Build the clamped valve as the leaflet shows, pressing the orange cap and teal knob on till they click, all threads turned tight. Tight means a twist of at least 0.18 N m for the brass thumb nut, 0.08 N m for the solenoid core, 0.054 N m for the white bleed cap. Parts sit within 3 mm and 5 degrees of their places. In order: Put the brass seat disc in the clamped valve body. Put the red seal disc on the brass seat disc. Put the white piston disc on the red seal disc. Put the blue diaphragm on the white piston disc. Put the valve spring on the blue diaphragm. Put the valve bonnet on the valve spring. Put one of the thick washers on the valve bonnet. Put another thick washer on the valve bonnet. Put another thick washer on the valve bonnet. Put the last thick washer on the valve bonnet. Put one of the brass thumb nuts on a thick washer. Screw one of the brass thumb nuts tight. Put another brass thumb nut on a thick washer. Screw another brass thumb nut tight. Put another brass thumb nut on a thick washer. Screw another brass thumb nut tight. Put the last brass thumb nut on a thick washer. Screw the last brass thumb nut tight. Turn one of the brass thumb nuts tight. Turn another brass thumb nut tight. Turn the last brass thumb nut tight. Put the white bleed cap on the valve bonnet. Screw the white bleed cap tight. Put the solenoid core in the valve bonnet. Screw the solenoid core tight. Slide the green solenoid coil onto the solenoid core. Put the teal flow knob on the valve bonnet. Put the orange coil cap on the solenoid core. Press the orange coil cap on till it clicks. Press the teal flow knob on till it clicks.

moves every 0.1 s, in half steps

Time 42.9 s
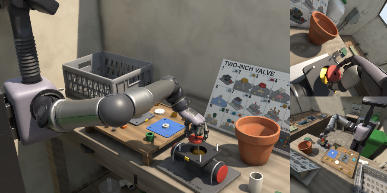C525 R539658499500600499585499448030t513510605i513568605m505537552r492536547e477602449

R517522489500496500500
R506522496
R500518500
hold
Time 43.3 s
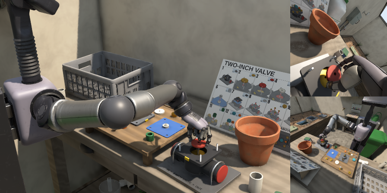C525 R540661498500600499586500449030t513510605i513568605m505537552r492536547e478604448

R498506502
hold
hold
hold
R498492500
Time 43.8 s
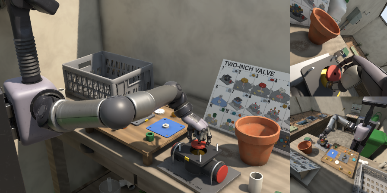C525 R540662498500600499586500449030t513510605i513568605m505537552r492536547e478604448

R498488500
R496486500
R496488500
hold
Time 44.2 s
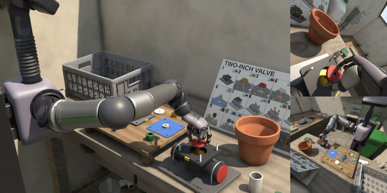C525 R540660498500600499586500449030t513510605i513568605m505537552r492536547e477604448

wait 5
R500500500
R500504500
R500508500
R498512502
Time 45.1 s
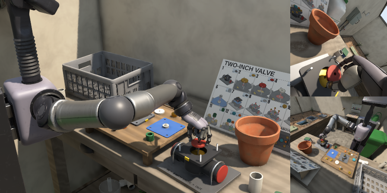C525 R540661498500600499586500449030t513510605i513568605m505537552r492536547e477604448

R498512502
R498514502
R498512502
R498512502e502512498
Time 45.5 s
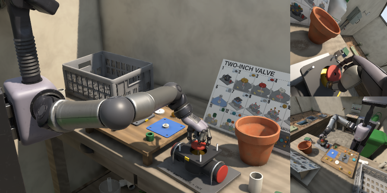C525 R540663498500600499586500449030t513510605i513568605m505537552r492536547e478604448

R498512502
R498512502
R498514500
R498514500
